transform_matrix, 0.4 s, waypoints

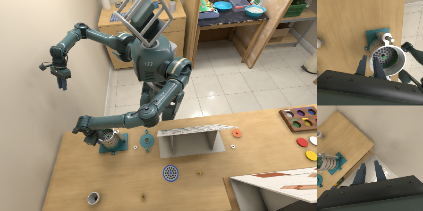R 494 -331 322, 49 8 -87, 19 -98 1, 26. L 561 45 178, 0 0 -100, -92 -40 0, 20. Base. Camera 570 535 983, -41 -39 -83, -63 77 -6
right matrix: 0.848 0.194 0.493 0.494 0.175 -0.981 0.085 -0.331 0.500 0.014 -0.866 0.322; gripper: 0.026
left matrix: 0.402 -0.916 0.000 0.561 -0.916 -0.402 -0.002 0.045 0.002 0.001 -1.000 0.178; gripper: 0.020
base: 0.000 0.000 0.000

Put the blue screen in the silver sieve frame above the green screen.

left matrix: 0.607 -0.778 0.161 0.527 -0.752 -0.628 -0.199 0.175 0.256 0.000 -0.967 0.270
